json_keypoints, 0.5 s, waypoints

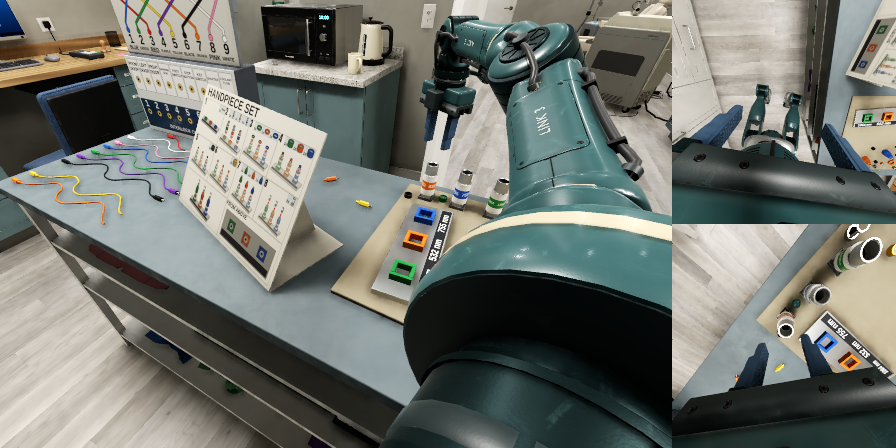R 384 -723 166, 0 0 -100, -94 34 -1, 46. L 352 7 401, 0 0 -100, 0 -100 0, 110. Base. Head -47 38. Camera 88 -63 455, 54 -58 -62, -73 -68 0
{"right": {"points": [383.6, -722.3, 286.2, 415.4, -734.1, 166.4, 353.1, -711.8, 166.0]}, "left": {"points": [352.2, 7.2, 521.3, 352.3, -57.9, 401.3, 352.2, 72.1, 401.2]}, "base": [0.0, 0.0, 0.000], "head": [-0.819, 0.664]}

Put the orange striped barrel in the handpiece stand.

{"right": {"points": [380.3, -722.1, 196.3, 409.8, -738.5, 76.4, 351.4, -707.3, 76.1]}, "left": {"points": [352.4, 7.2, 521.2, 352.5, -57.9, 401.2, 352.4, 72.1, 401.2]}, "base": [0.1, -0.2, 0.000]}
